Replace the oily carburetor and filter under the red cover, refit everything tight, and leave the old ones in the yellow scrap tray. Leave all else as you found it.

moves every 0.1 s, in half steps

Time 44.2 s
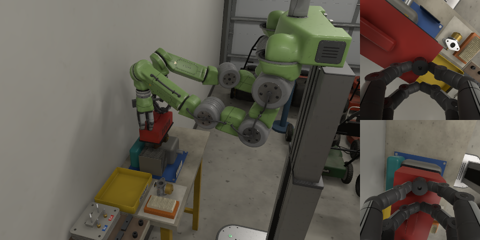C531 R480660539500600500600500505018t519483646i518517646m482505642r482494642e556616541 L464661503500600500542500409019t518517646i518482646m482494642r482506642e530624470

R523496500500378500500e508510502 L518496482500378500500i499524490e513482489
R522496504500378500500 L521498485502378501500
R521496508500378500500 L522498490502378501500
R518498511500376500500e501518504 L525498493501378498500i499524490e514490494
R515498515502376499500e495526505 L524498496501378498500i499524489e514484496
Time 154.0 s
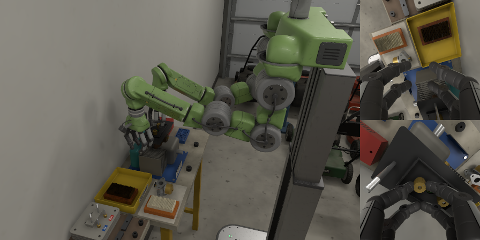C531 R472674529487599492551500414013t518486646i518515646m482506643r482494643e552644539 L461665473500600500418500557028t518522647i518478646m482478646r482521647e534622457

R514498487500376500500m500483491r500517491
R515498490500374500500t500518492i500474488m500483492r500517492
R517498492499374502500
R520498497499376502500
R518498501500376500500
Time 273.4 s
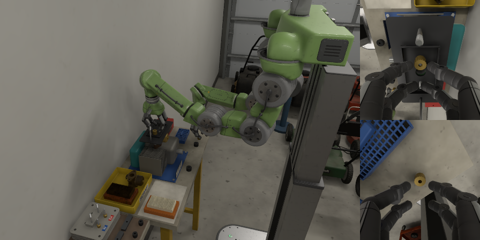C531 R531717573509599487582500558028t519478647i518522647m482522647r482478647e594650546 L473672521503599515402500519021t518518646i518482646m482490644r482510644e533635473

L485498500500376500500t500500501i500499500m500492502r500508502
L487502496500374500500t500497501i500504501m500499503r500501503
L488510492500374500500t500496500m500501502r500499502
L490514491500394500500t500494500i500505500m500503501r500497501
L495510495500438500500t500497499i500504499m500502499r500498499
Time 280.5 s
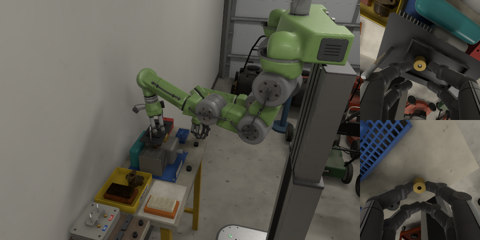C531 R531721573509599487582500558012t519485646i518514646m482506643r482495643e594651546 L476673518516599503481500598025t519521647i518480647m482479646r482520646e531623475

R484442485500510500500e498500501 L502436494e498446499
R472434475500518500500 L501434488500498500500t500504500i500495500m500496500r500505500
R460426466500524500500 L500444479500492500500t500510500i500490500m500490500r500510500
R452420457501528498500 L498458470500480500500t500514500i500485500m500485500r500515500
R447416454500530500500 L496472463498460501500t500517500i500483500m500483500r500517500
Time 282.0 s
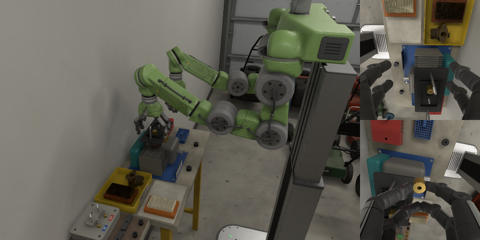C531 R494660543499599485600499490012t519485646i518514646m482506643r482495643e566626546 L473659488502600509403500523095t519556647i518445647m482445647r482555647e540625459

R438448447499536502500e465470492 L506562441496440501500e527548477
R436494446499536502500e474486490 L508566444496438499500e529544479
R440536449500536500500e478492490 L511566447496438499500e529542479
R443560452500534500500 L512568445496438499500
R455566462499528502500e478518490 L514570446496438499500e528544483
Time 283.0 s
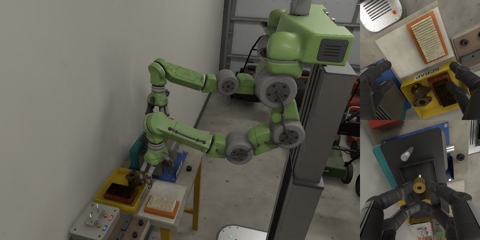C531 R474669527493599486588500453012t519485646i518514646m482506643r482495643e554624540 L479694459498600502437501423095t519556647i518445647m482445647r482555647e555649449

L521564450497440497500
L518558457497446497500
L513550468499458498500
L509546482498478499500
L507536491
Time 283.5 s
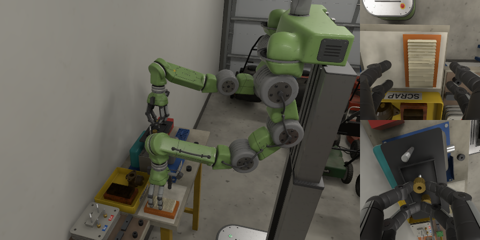C531 R474669527492599486588500453012t519485646i518514646m482506643r482495643e554624540 L483709449500600500473500404095t519556647i518445647m482445647r482555647e560656447

R504498501
L502504501
hold
hold
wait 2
R503500503 L501498502
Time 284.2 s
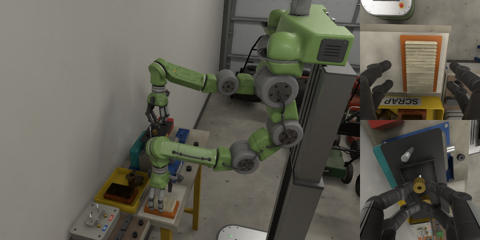C531 R474669527492599486588500453012t519485646i518514646m482506643r482495643e554624540 L483712449500600500473500404095t519556647i518445647m482445647r482555647e560657447

hold
hold
hold
R504500501
R504504499
R504508499
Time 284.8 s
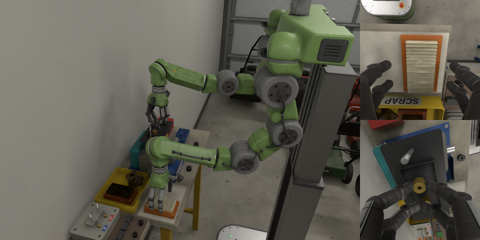C531 R474670527492599486588500453012t519485646i518514646m482506643r482495643e554625540 L483712449500600500473500404095t519556647i518445647m482445647r482555647e560657447

R504510499
R504510501
R504508501
R504508501
R502510501
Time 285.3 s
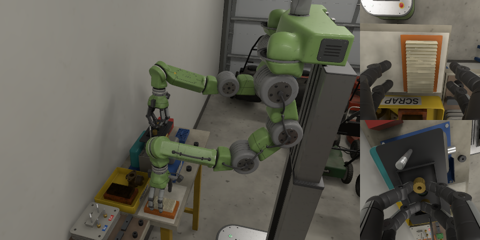C531 R474673527492599486588500453012t519485646i518514646m482506643r482495643e555626540 L483712449500600500473500404095t519556647i518445647m482445647r482555647e560657447

R502508501
hold
R504500501
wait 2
R498498506501548498500
R493496510501598498500
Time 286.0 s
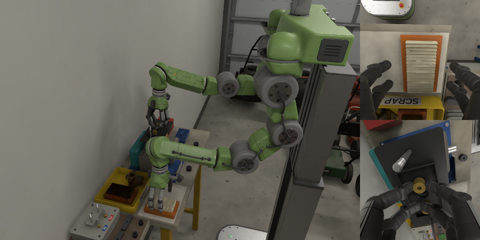C531 R474674527491599487582500443012t518485646i518514646m482506643r482495643e555627540 L483712449500600500473500404095t519556647i518445647m482445647r482555647e560657447

R494494515500624500500
R496496515499616502500t500513495i500480491m500488494r500512494
R499496510499576502500t500505498i500493497m500496498r500504498
R503494505500522500500t500499500i500500499m500501500r500499500
R505488497500456500500t500499500i500501500m500501500r500499500
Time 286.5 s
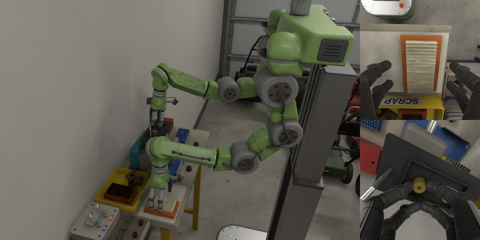C531 R472674530485599497520500402014t518484646i518515646m482506643r482494643e556632538 L483712449500600500473500404095t519556647i518445647m482445647r482555647e560657447

R509482490500404500500t500498500i500501500m500502500r500499500
R512486487500380500500t500498500i500501500m500502500r500498500e492460506 Le498502499
R513492489500376500500t500498500
R516498494500374500500t500499500i500502500m500505501r500493501
R518500497500374500500m500507502r500492502
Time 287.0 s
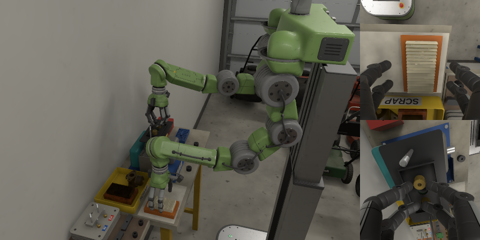C531 R475671527495599486593500463020t518481646i518517647m482510643r482491644e554624540 L483712449500600500473500404095t519556647i518445647m482445647r482555647e560657448

R517498499500374500500m500508502r500492502
R518500501500374500500t500502500i500497500m500502502r500499502e478480498
R517506505500374500500t500504501i500495500m500499502e478492496
R517514507500384500500t500504500i500495500r500503501e483486495 Le498504499
R510510507498424499500t500499500i500499500m500496500r500504500
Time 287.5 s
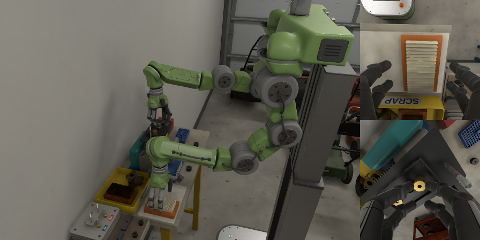C531 R479673528511599489575499566017t518483647i518516647m482515647r482486646e549618539 L483712449500600500473500404095t519556647i518445647m482445647r482555647e560658448

R506506502498476499500t500505498i500494497m500495498r500505498
R499500498499544502500t500512495i500484493m500486494r500513494
R493498494501596502500t500517493i500477489m500480490r500519490
R489498495500620500500t500514494i500480491m500487493r500513493
R488498499500624500500t500515494i500478490m500488494r500513494
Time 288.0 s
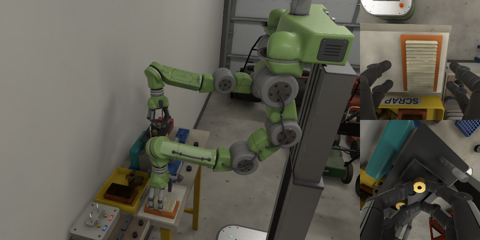C531 R477674527505599485595500530013t518485646i518514646m482506643r482495643e551623540 L483712449500600500473500404095t519556647i518445647m482445647r482555647e560658447

R487498501500626500500t500517493i500476489m500486493r500515493
R488498505500626500500t500518492i500475488m500485492r500516492
R490498507500626500500
R490498512500626500500e508526494
R494498513500626500500 Le498494499
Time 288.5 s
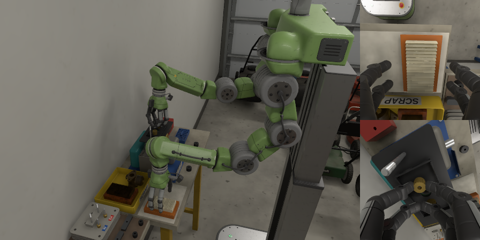C531 R473674527490599488576500435013t518485646i518514646m482506643r482495643e554634539 L483712449500600500473500404095t519556647i518445647m482445647r482555647e560658447

R496498513500618500500t501513494i500481492m500488494r500512494
R499498510500576500500t500505498i500493497m500496498r500504498
R503496503500522500500t500499500i500501500m500501500r500499500
R505490495500456500500t500499500i500501500m500501500r500499500
R509484490500404500500t500498500i500501500m500501500r500498500
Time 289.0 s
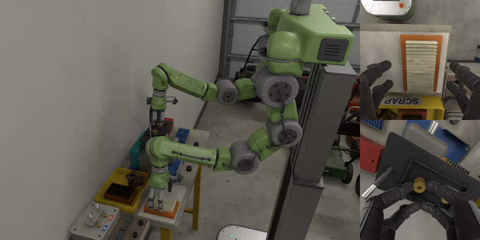C531 R472673529485599495532500405017t518483647i518516646m482508644r482493643e555636539 L483712449500600500473500404095t519556647i518445647m482445647r482555647e560657447

R512484489500380500500t500498500i500502500m500502500r500498500
R513492489500376500500t500497500i500502500m500502500r500498500
R515498492500374500500t500499500m500506501r500494501
R518500497500374500500m500507502r500492502 L502498501
R518500501500374500500i500501500m500507502r500492502
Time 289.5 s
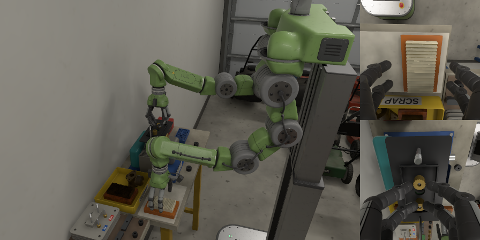C531 R476671527498599485599500485021t518481647i518518647m482513644r482488644e552627540 L483712449500600500473500404095t519556647i518445647m482445647r482555647e560657448

R518500503500374500500t500503500i500497500m500501502r500498502
R517506505500374500500t500505500i500495500m500498501r500501501
R517512507498382499500t500505500m500497501r500503501
R511510505498424499500t501500500i500495500m500496500r500504500
R506506502500478500500t500504499i500494498m500496499r500504499
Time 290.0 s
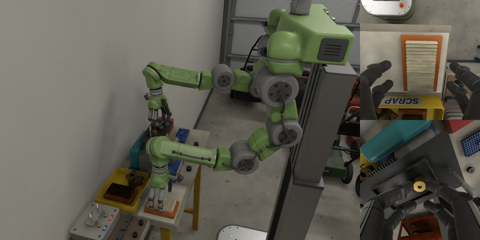C531 R479673528512599489567500574017t518484647i518516647m482513647r482487646e549617539 L483712449500600500473500404095t519556647i518445647m482445647r482555647e560657447

R499502498502544501500t500512495i500484493m500487494r500512494
R493500494499596502500t500518492i500475488m500479489r500520490
R489500495499620502500t500519491i500473487m500480489r500519490
R488500499500626500500t500519491
R487500502500626500500
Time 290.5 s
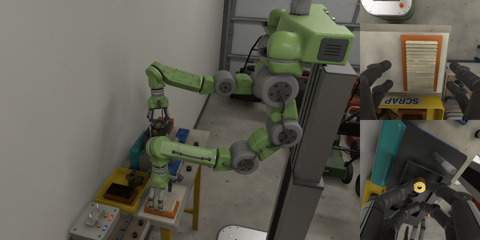C531 R477674527501599485600500508013t518485646i518514646m482505643r482494643e551627540 L483712449500600500473500404095t519556647i518445647m482445647r482555647e560657447

R488498505500626500500
R490498507500626500500r500516492
R490500512500624500500
R494498513500626500500
R496498513500618500500t501514494i500480491m500488494r500512494e500516492
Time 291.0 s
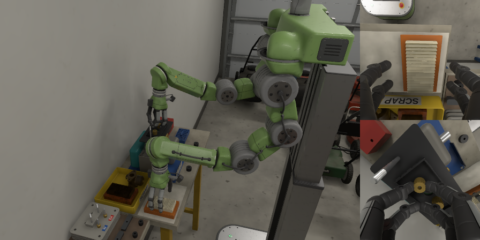C531 R473674529487599492551500414013t518485646i518514646m482505643r482494643e554636539 L483712449500600500473500404095t519556647i518445647m482445647r482555647e560657447

R499498510500576500500t500505498i500493497m500496498r500504498e502508494
R503498505500530500500t500499500i500501500m500501500r500499500e501502498
Rt500499500i500501500m500501500r500499500
Rt500498500i500501500m500501500r500498500
Rt500498500i500502500m500502500r500498500
Rt500497500i500502500m500502500r500498500
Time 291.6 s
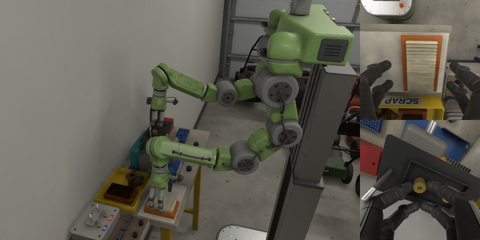C531 R472674530485599497519500402019t518482647i518517647m482507644r482491643e554637538 L483712449500600500473500404095t519556647i518445647m482445647r482555647e560657448

R502498501500492500500t500499500m500502500
R504490495500450500500m500506501r500495501
R507484490500404500500m500508502r500493502
R512486489500380500500t501500500m500508502r500493502
R513494489500376500500m500506502r500494502
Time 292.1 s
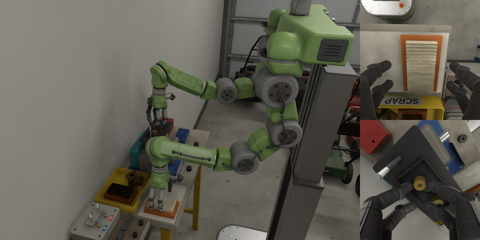C531 R473672528489599490568500427021t518481647i518519647m482515645r482485645e553633539 L483712449500600500473500404095t519556647i518445647m482445647r482555647e560657448

R515498492500374500500i500501500
R516498496498374499500m500502501
R519498499498374499500
R520500502498374499500t500503500i500497500m500498500r500502500e487448501 Le498502499
R517506505499374502500t500505500i500495500m500495500r500504500e487456496 Le498504499
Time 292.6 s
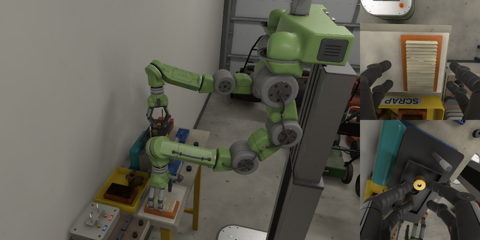C531 R477672527505599485596499529021t519482647i518519647m482518647r482482646e550623540 L483712449500600500473500404095t519556647i518445647m482445647r482555647e560658447

R514512508499382502500t500505500i500495500
R511512505500424500500t500501500i500495500m500495500r500504500
R505504504500478500500i500500499m500496500r500504501
R499502498500546500500t500502499i500497499m500499500r500501500
R493500494500596500500t500509497i500488495m500491496r500509496
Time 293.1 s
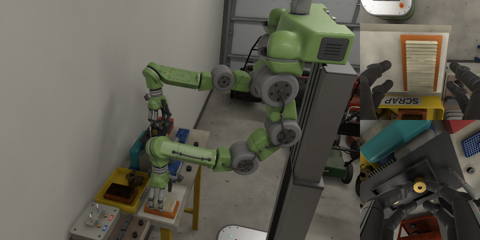C531 R479674528511599489575499566016t519484647i518517647m482512647r482487647e549619539 L483712449500600500473500404095t519556647i518445647m482445647r482555647e560658447

R489500495500620500500t500516494i500478491m500482491r500517491
R488500499499624502500t500520491i500473487m500477488r500522488
R487498501499626502500m500483491r500516491
R488498505500626500500i500473487r500516492
R490498507500626500500m500484491
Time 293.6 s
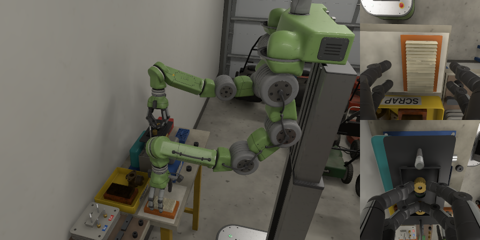C531 R475674527496599485597500474013t518486647i518515646m482504643r482494643e553632540 L483712449500600500473500404095t519556647i518445647m482445647r482555647e560658447

R491498510500624500500
R494498513500624500500
R496498513500618500500t500515494i500479491m500488494r500512494
R499498510500576500500t500505498i500493497m500496498r500504498
R501498502500522500500t500499500i500501500m500501500r500499500
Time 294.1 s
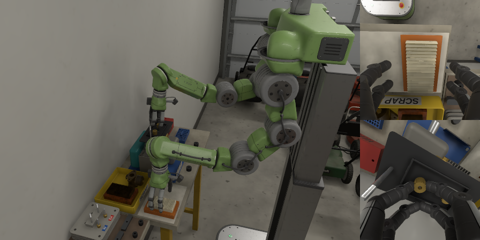C531 R472674530485599497522500402013t518486647i518515646m482505643r482494643e554638538 L483712449500600500473500404095t519556647i518445647m482445647r482555647e560658447

R504490495500456500500t500499500i500501500m500501500r500499500
R507482490500406500500t500498500i500501500m500501500r500498500
R512486489500380500500t500498500i500502500m500502500r500498500
R513494489500374500500t500497500i500503500m500503500r500497500
R517498492500374500500m500505501r500496501
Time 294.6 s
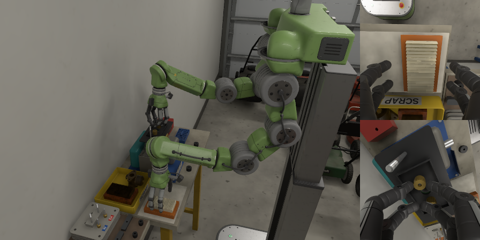C531 R474672527491599488583500444020t518482647i518518647m482508644r482490643e553633540 L483712449500600500473500404095t519556647i518445647m482445647r482555647e560658447

R518498497498376499500i500501500m500508502r500494502
R519498499500376500500m500508502r500494502
R518500503500374500500t500504500i500497500m500502503r500498503
R517506505500374500500t500506500i500495500m500498502r500501502
R517514507500382500500t500506500i500495500r500503501
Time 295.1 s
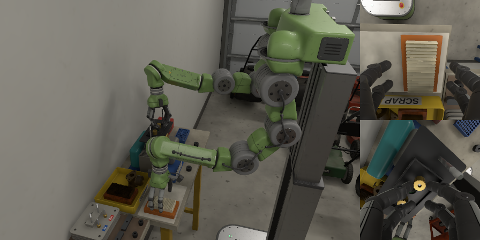C531 R478672527508599487587499550017t518484647i518517647m482515647r482485647e549622540 L483712449500600500473500404095t519556647i518445647m482445647r482555647e560658447

R511510505500424500500t500501500i500495500m500496500r500504500
R505504504500478500500t500506497i500493497m500494497r500506497
R499502498500544500500t500513494i500483493m500485493r500515493
R493502494500596500500t500515493i500480491m500483491r500516492
R489500495499622502500t500511496i500485494m500491496r500508497
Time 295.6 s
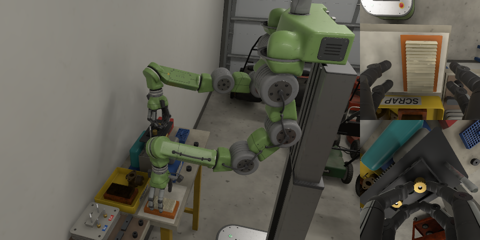C531 R478674527510599488580499559014t518485647i518516647m482506644r482494644e549623539 L483712449500600500473500404095t519556647i518445647m482445647r482555647e560658447

R488500499499626502500t500513495i500483493m500490496r500509496
R487498501500626500500t500514494i500480491m500488494r500512494e514540502
R489500503500624500500t500516493i500478490m500486493r500514493e511536499 Le498494499
R490500507500624500500t500518492i500475488m500484491r500516491e511532497
R491498510500626500500t500519491i500475488m500483490r500517491
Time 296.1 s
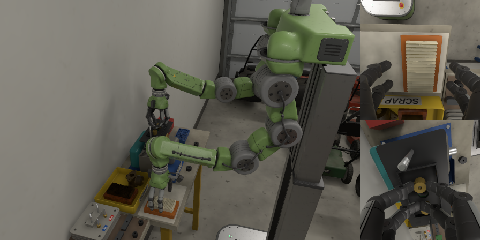C531 R474674527492599487583500445014t518486647i518515646m482505644r482494643e553634540 L483712449500600500473500404095t519556647i518445647m482445647r482555647e560657447

R492498512500626500500
R494498513500618500500t500514494i500480491m500487493r500513493
R498498508499576502500t500505498i500493498m500495498r500505498
R501496502499524502500t500499500i500501500m500501500r500499500
R505490495500456500500t500499500m500501500r500499500
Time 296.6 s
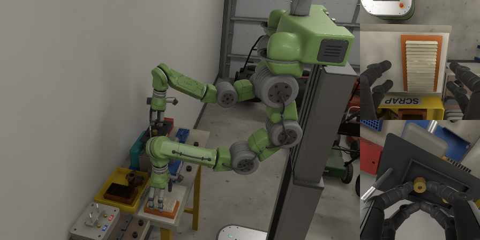C531 R472674530485599497521500402016t518484647i518516647m482506644r482493644e554639538 L483712449500600500473500404095t519556647i518445647m482445647r482555647e560658448

R507484490500404500500t500499500i500502500m500502500r500498500
R510486488500380500500t500498500i500502500m500502500r500498500
R513494489500376500500t500497500i500503500m500503500r500497500
R517498492500374500500i500502500m500508501r500493501
R518498495500374500500i500501500m500509502r500492502
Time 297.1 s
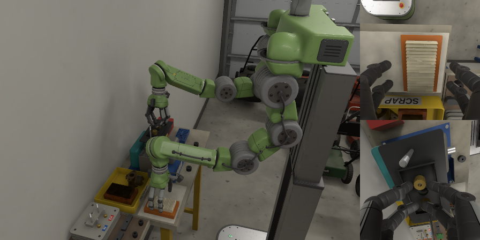C531 R475672527494599486593500463022t518481647i518519647m482510644r482489644e552631540 L483712449500600500473500404095t519556647i518445647m482445647r482555647e560658447

R519498499500374500500m500508502r500493502
R518500503500376500500t500504500i500497500m500500502r500499502
R517506507500376500500t500506500i500495500r500502501
R516514509500382500500t500506500i500495500m500496501r500504501
R511510505498424499500t500501500i500495500m500496500r500505500
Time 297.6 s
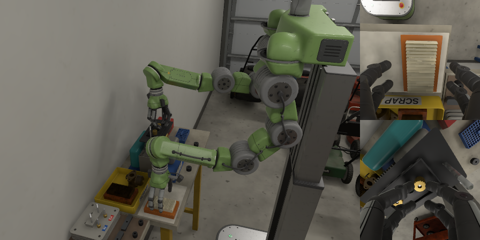C531 R479673528510599489575500566016t518484647i518517647m482514647r482485647e549620539 L483712449500600500473500404095t519556647i518445647m482445647r482555647e560658447

R506504502500478500500t500505498i500494498m500494498r500505498
R499502498500544500500t500512495i500484493m500485493r500513494
R493502494500594500500t500518492i500475488m500478488r500520489
R491500495500620500500t500519491i500474487m500481489r500519490
R488500497500626500500t500519491i500474488m500483491
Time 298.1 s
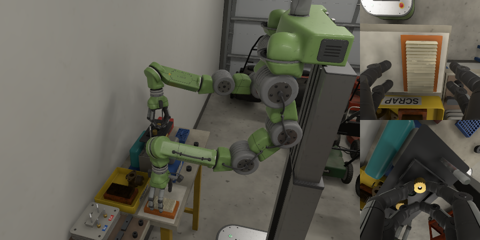C531 R477674527505599485595499530013t518486647i518515646m482504643r482494643e550626540 L483712449500600500473500404095t519556647i518445647m482445647r482555647e560658448

R487500501500626500500r500517491
R489498503500626500500
R490498507500626500500
R489500509500626500500
R492500512500626500500
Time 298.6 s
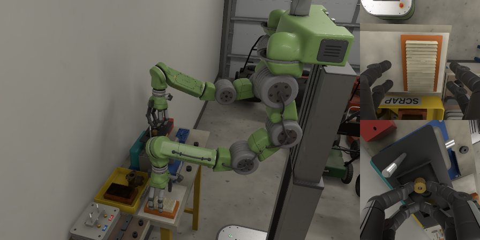C531 R473674528489599489569500428013t518486646i518515646m482504643r482494643e553637539 L483712449500600500473500404095t519556647i518445647m482445647r482555647e560658447

R496498513502618501500t501515494i500480492m500487494r500513494
R497498510500576500500t500505498i500493498m500495498r500505498
R499498504500530500500t500499500i500501500m500501500r500499500
Rt500499500r500499500
Rt500498500i500501500m500502500r500499500
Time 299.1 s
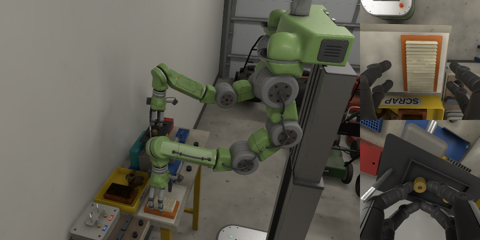C531 R472674530485599497519500402016t518484647i518517647m482506644r482492644e553640538 L483712449500600500473500404095t519556647i518445647m482445647r482555647e560658447

R502500501499500502500t500498500i500502500m500502500r500498500
Rt500497500i500503500m500503500r500497500
hold
R504498501i500501500m500507502r500494502
R504494499500482500500m500508502r500493502
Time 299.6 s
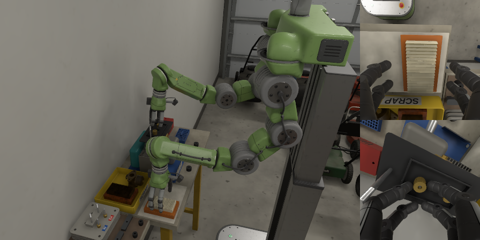C531 R472674530485599497519500402023t518481647i518520647m482510644r482488644e553640538 L483712449500600500473500404095t519556647i518445647m482445647r482555647e560658447

R508486494500436500500m500508502r500493502
R510484488500394500500e498464508 Le498502499
R514490487500378500500m500503501
R515494490500376500500m500502501
R516498494500376500500
